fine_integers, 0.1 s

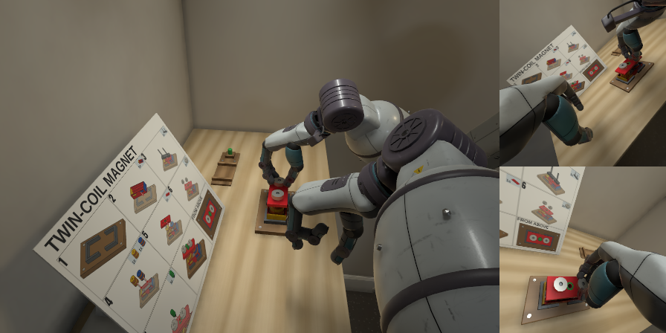R 633 -214 90, 1 -1 -100, 93 -37 1, 19, tips 17 40 152, 34 78 154, 9 80 154. L 520 59 153, 1 0 -100, -98 18 -1, 29, tips 22 -24 154, 22 -92 155, 9 -54 92. Base. Camera 523 478 570, 22 -81 -54, -96 -27 0
63349,-21422,9050,25921,17516,92,1875,1714,3950,15180,3376,7754,15372,933,7977,15416,52024,5870,15340,-20122,24069,-53,2884,2182,-2372,15351,2166,-9179,15479,868,-5412,9236,0,0,0

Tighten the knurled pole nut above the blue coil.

63372,-21433,9040,25690,17854,94,354,2814,6450,14380,3176,6754,15072,833,6577,14816,52013,5898,15360,-20124,24071,-55,2935,2190,-2359,15352,2149,-9145,15478,864,-5474,9194,-1,3,2
